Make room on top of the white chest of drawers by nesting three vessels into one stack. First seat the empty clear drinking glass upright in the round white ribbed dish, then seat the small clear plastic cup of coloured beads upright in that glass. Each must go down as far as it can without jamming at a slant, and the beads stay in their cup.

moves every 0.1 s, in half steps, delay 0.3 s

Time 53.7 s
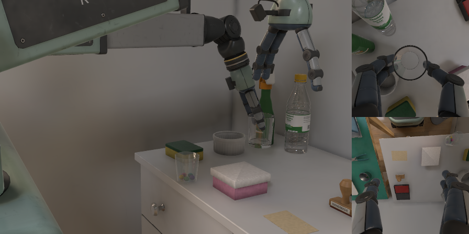C513 R552527452500600500453500588126t500425646i512574647m488574647e536471434 L552563521538593499496500400054t500536645i512464646m488466647e510506506

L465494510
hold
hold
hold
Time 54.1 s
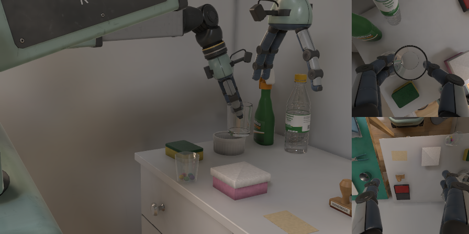C513 R552527452500600500453500588126t500425646i512574647m488574647e536471434 L539558525538593499496500400054t500536645i512464646m488466647e499501508

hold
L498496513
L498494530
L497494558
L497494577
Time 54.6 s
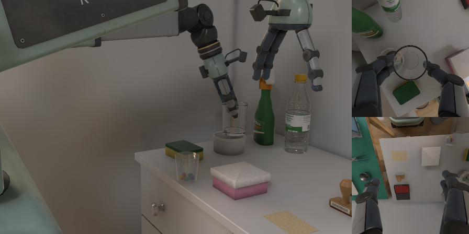C513 R552527452500600500453500588126t500425646i512574647m488574647e536471434 L537558526538593499496500400054t500536645i512464646m488466647e497501508

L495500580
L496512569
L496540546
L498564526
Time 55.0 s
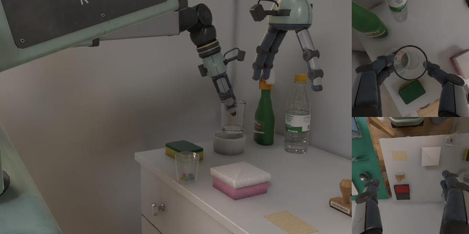C513 R552527452500600500453500588126t500425646i512574647m488574647e536471434 L537557533538593499496500400054t500536645i512464646m488466647e497501515

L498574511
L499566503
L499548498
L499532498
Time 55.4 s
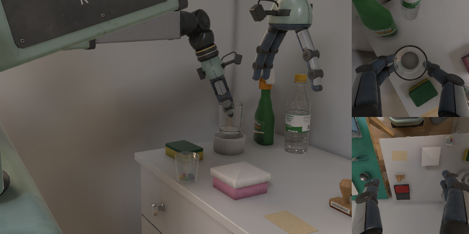C513 R552527452500600500453500588126t500425646i512574647m488574647e536471434 L537563542538593498496500400054t500536645i512464646m488466647e498505524

hold
L499506498
hold
hold
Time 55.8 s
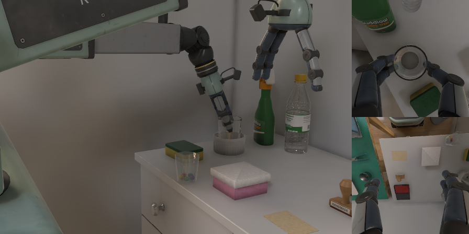C513 R552527452500600500453500588126t500425646i512574647m488574647e536471434 L537572542538593499496500400054t500536645i512464646m488466647e497513524

Lt500490499i500508499m500507499
Lt500501500i500501500m500501500
L500494500t500502500i500498500m500498500
L500492500t500504500i500496500m500496500
L499486498t500510500i500490500m500488500
L499474498t500520499i500478500m500477500
L498452494501500502500t500520500m500478500
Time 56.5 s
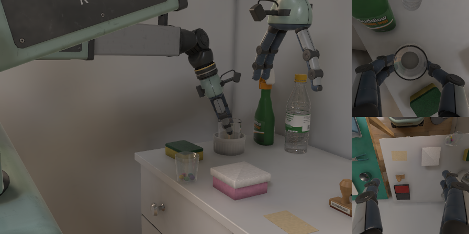C513 R552527452500600500453500588126t500425646i512574647m488574647e536471434 L536573542538593499496500400057t500538645i512463646m488465647e497514524

L496432489499502504500t500515500m500486500
L484428465500506506500t500507500
L471436438501508510500t500502500
L456460407500512513500
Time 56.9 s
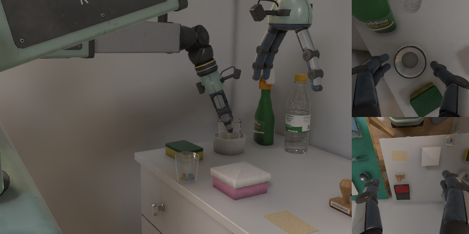C513 R552527452500600500453500588126t500425646i512574647m488574647e536471434 L536570542538593499496500400093t500555645i512445647m488445647e497512524

L446478385501514516500
L440492374503518520500m500500499
L439498371503520522500
L437502369503522522500
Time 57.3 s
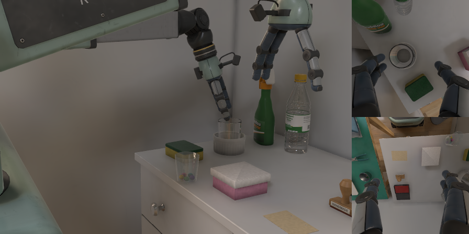C513 R552527452500600500453500588126t500425646i512574647m488574647e536471434 L533560535534594498493500400104t500561645i512440647m488440647e496502517

L437504369504522524500
L439504369504522524500
L439504369504520524500
L437504369503520522500
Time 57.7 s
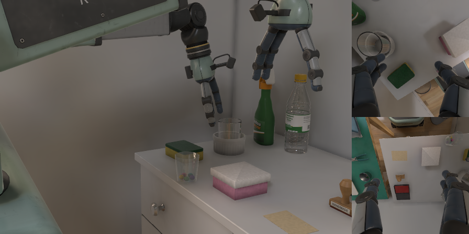C513 R552527452500600500453500588126t500425646i512574647m488574647e536471434 L523560515523597497483501401104t500561645i512440646m488441646e491501499

L437504369505518520500
L439506375504516518500
L444510384505514515500
L457516411504510511500
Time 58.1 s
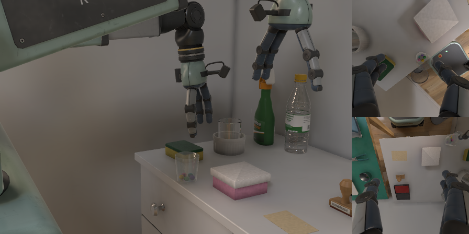C513 R552527452500600500453500588126t500425646i512574647m488574647e536471434 L513561494511599497472501404104t500561645i512440646m488440646e487500480

L471520440
L485516469499504504500
hold
L498504494
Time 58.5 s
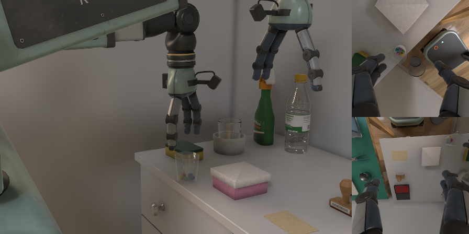C513 R552527452500600500453500588126t500425646i512574647m488574647e536471434 L504562476502600500464501407104t500561645i512440646m488440646e482502463

hold
hold
hold
L501508502
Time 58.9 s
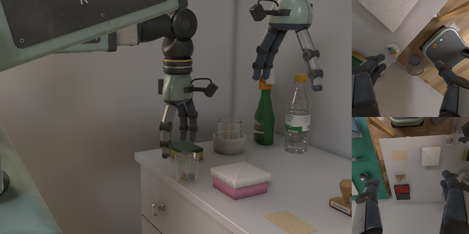C513 R552527452500600500453500588126t500425646i512574647m488574647e536471434 L502564472500600500462500407104t500561645i512440646m488440646e481503460

L499518504
L499538504
L499552504
L499556503
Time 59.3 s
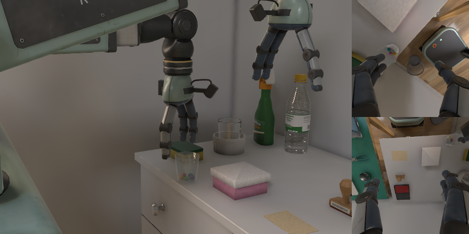C513 R552527452500600500453500588126t500425646i512574647m488574647e536471434 L502565472500600500462500407104t500561645i512440646m488440646e481504460

L499552503
L498542501
L500532500
L499520498
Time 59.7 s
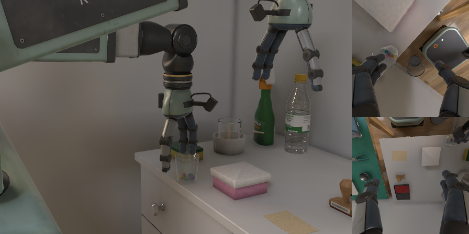C513 R552527452500600500453500588126t500425646i512574647m488574647e536471434 L502573473500600500462500407104t500561645i512440646m488440646e481509460

hold
hold
L500500500
hold
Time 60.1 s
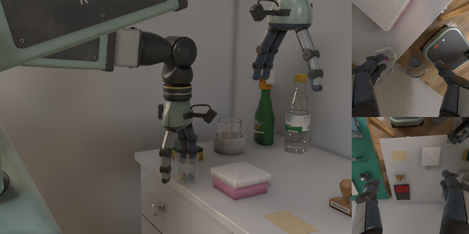C513 R552527452500600500453500588126t500425646i512574647m488574647e536471434 L502578473500600500462500407104t500561645i512440646m488440646e481514460

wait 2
Li500508500m500498501
Li500512501m500499501
Li500512501
Li500510500m500498501
hold
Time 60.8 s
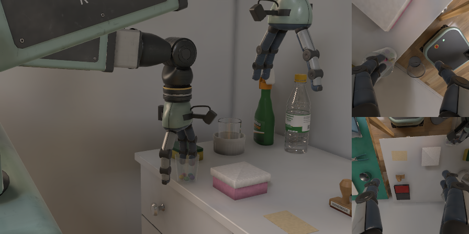C513 R552527452500600500453500588126t500425646i512574647m488574647e536471434 L502578473500600500462500407103t500561645i512443647m488439647e481514460

Lm500497500
Lm500496500
Lm500496500
Lm500496500
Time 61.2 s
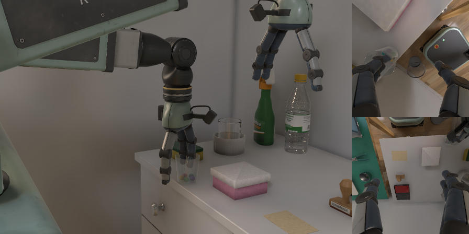C513 R552527452500600500453500588126t500425646i512574647m488574647e536471434 L502578473500600500462500407099t500561645i512455647m488437648e481514460

Li500502500m500495499
Li500503500m500494499
Li500504500m500492498
Li500505499m500491497
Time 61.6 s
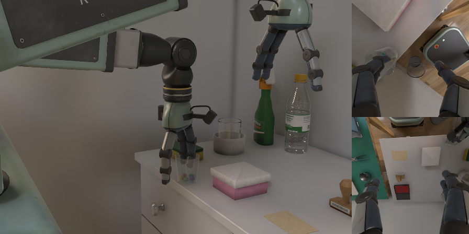C513 R552527452500600500453500588126t500425646i512574647m488574647e536471434 L502578473500600500462500407100t500561645i512454647m488434648e481514460

Li500507500m500489496
L500496500
L500486500
L500470500
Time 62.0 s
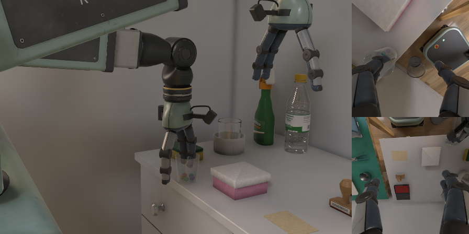C513 R552527452500600500453500588126t500425646i512574647m488574647e536471434 L502578473500600500462500407101t500561645i512454646m488432648e481514460

L500440500
L501412504500502500500
L510394518500506500500
L519390538500508500500
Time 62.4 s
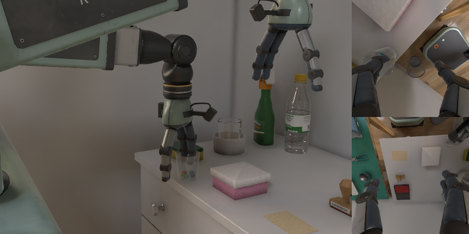C513 R552527452500600500453500588126t500425646i512574647m488574647e536471434 L502576473500600500462500407102t500561645i512453647m488431648e481513460

L533404567500508500500
L546422592500508500500
L554444610501510502500
L560462621501510502500
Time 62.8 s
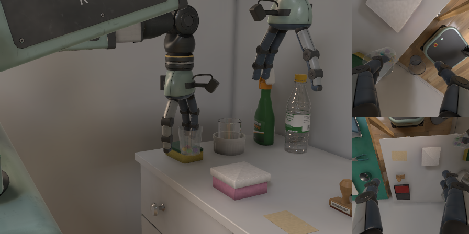C513 R552527452500600500453500588126t500425646i512574647m488574647e536471434 L504561476500600500460500408102t500561645i512453647m488431648e482502462

L562478627500512500500
L565490628502512499500
L563496631502510499500
L565500628502510499500
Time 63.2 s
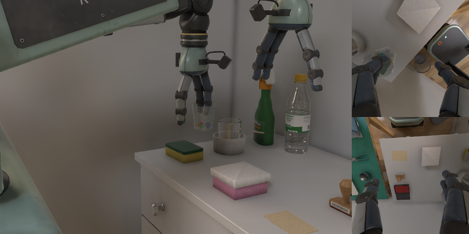C513 R552527452500600500453500588126t500425646i512574647m488574647e536471434 L512552493500600499455499411102t500561645i512453647m488431648e491493477

L561500625502508499500
L558500615502508499500
L544500593
L533498567
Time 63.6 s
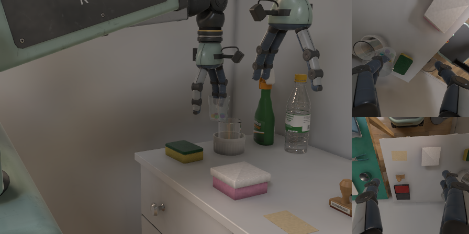C513 R552527452500600500453500588126t500425646i512574647m488574647e536471434 L522551514499600499450499413102t500561645i512453647m488431648e502492495

L517498538
hold
hold
hold
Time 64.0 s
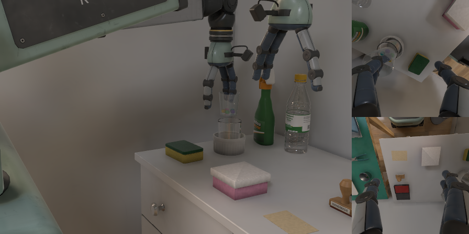C513 R552527452500600500453500588126t500425646i512574647m488574647e536471434 L529552528499600500448500415102t500561645i512453647m488431648e511492510

hold
L501512497
L503528497
L503550497
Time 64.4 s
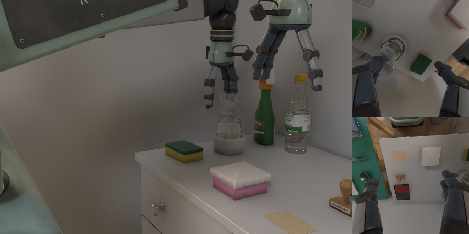C513 R552527452500600500453500588126t500425646i512574647m488574647e536471434 L530552530500600500448500415102t500561645i512453647m488431648e511492513

L502568499
L500578500
L500580500
L499570498
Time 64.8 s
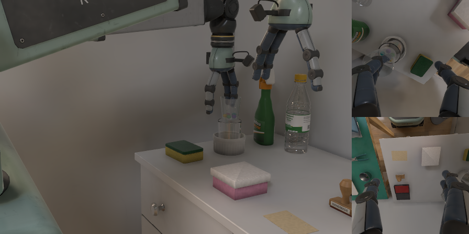C513 R552527452500600500453500588126t500425646i512574647m488574647e536471434 L530557529500600500448500415102t500561645i512453647m488431648e512495512

L499556498
L499540498
L499528498
L499516498
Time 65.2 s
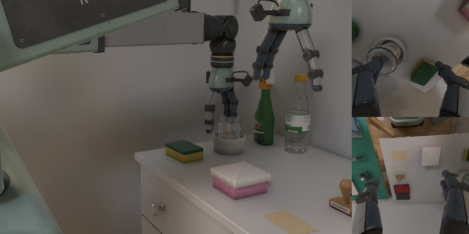C513 R552527452500600500453500588126t500425646i512574647m488574647e536471434 L530569530500600500448500415102t500561645i512453647m488431648e512506513

L499508498500502500500
hold
Li500505500m500495498
Li500508500m500492498
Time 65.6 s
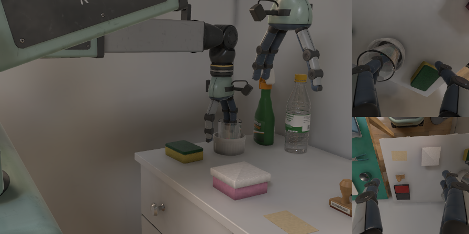C513 R552527452500600500453500588126t500425646i512574647m488574647e536471434 L530574530500600500448500415103t500561645i512453647m488431648e512511512

Li500511500m500491497
Lt500496500i500501500m500504499
Lm500509499
Lt500497500m500509499
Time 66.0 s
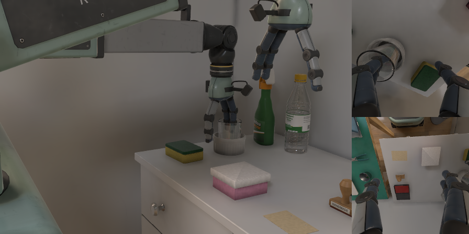C513 R552527452500600500453500588126t500425646i512574647m488574647e536471434 L530574529500600501447500415103t500561645i512452646m488430648e512511512

Lt500501500
Lt500499500i500491500m500505499
Lt500499500i500489500
Lt500499500i500489500m500503500
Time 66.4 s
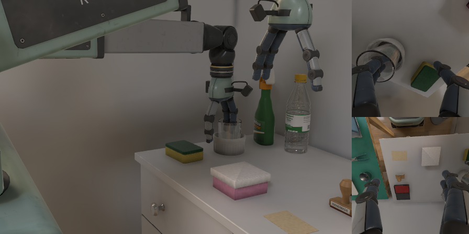C513 R552527452500600500453500588126t500425646i512574647m488574647e536471434 L530574529500600500447500415095t500558645i512452646m488439647e512511512

Li500496500
Li500501500
Li500502500
hold
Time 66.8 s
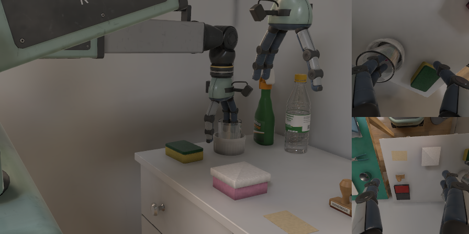C513 R552527452500600500453500588126t500425646i512574647m488574647e536471434 L530574529500600500447500415098t500558645i512442647m488443646e512511512

L500496500
L500484500
L500470500
L500450500
L499430498
L493406492
L484386484
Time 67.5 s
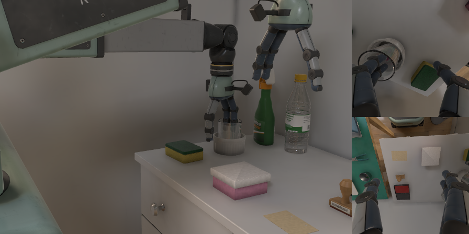C513 R552527452500600500453500588126t500425646i512574647m488574647e536471434 L530573530500600500447500415097t500558645i512443647m488443647e512510512

L469382470
L457392462
L457418460
L464444468
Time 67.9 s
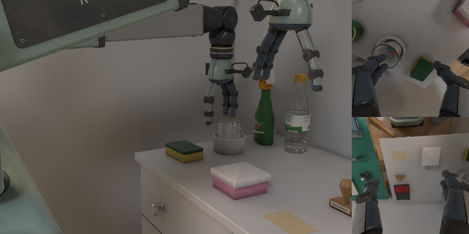C513 R552527452500600500453500588126t500425646i512574647m488574647e536471434 L529560529500600500447500415097t500558645i512443647m488443647e511499512

L478470478
hold
L496494495
hold
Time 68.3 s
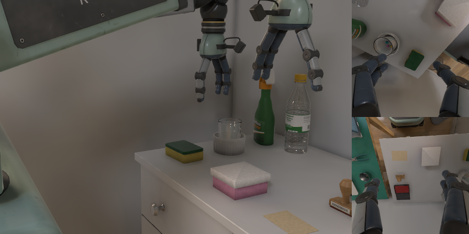C513 R552527452500600500453500588126t500425646i512574647m488574647e536471434 L523546523500600500447500415097t500558645i512443647m488443647e505487506

hold
hold
hold
hold
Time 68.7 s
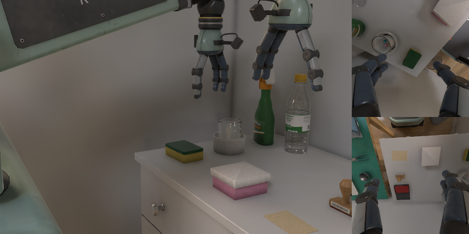C513 R552527452500600500453500588126t500425646i512574647m488574647e536471434 L522544522500600500447500415097t500558645i512443647m488443647e504486505

hold
hold
hold
hold
